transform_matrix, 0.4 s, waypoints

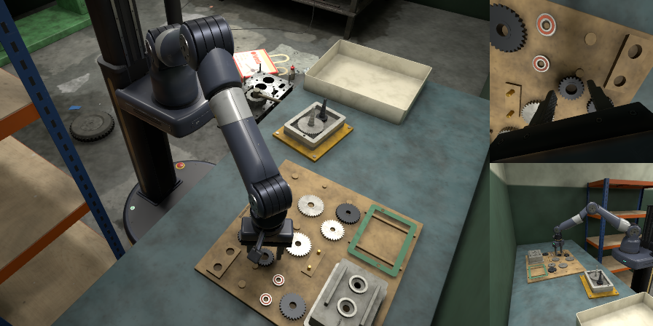R 597 -287 40, 0 0 -100, -84 -54 0, 56. Base. Camera 800 -662 811, -39 56 -73, 82 58 0
matrix: 0.537 -0.844 -0.005 0.597 -0.844 -0.537 0.002 -0.287 -0.004 0.003 -1.000 0.040; gripper: 0.056
base: 0.000 0.000 0.000

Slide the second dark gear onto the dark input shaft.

matrix: 0.537 -0.844 -0.004 0.597 -0.844 -0.537 0.002 -0.287 -0.004 0.003 -1.000 0.027
